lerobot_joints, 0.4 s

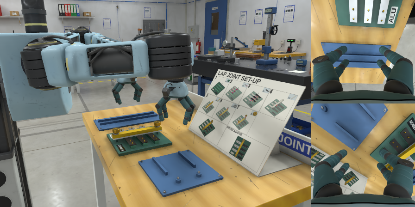R joints 95 38 -97 104 93 -86 -65, 457 -119 136, 0 0 -100, -65 76 0, 70, tips 19 -43 130, 19 43 129, -19 43 129, -19 -43 129. L joints 113 59 -115 127 -83 79 -112, 379 199 137, -1 0 -100, -100 -5 1, 70, tips 19 43 129, 19 -43 129, -19 -43 129, -19 43 129. Torso joints 673. Base. Camera 81 -839 425, 37 89 -28, 92 -39 -2
{"right_j1.pos": 95.4, "right_j2.pos": 38.3, "right_j3.pos": -96.8, "right_j4.pos": 103.9, "right_j5.pos": 93.4, "right_j6.pos": -85.5, "right_j7.pos": -65.5, "right_grip.pos": 63, "right_thumb_x.pos": 18.6, "right_thumb_y.pos": -43.1, "right_thumb_z.pos": 129.7, "right_index_x.pos": 18.6, "right_index_y.pos": 43.1, "right_index_z.pos": 129.2, "right_middle_x.pos": -18.6, "right_middle_y.pos": 43.0, "right_middle_z.pos": 129.3, "right_ring_x.pos": -18.6, "right_ring_y.pos": -42.9, "right_ring_z.pos": 129.4, "left_j1.pos": 113.0, "left_j2.pos": 58.9, "left_j3.pos": -115.2, "left_j4.pos": 127.1, "left_j5.pos": -83.4, "left_j6.pos": 79.0, "left_j7.pos": -112.2, "left_grip.pos": 62, "left_thumb_x.pos": 18.5, "left_thumb_y.pos": 42.8, "left_thumb_z.pos": 128.8, "left_index_x.pos": 18.6, "left_index_y.pos": -43.2, "left_index_z.pos": 129.3, "left_middle_x.pos": -18.6, "left_middle_y.pos": -43.2, "left_middle_z.pos": 129.3, "left_ring_x.pos": -18.6, "left_ring_y.pos": 43.1, "left_ring_z.pos": 129.2, "t1.pos": 672.7, "forward.pos": 0.0, "left.pos": 0.0, "turn_left.pos": 0.0}

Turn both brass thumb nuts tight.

{"done": true}
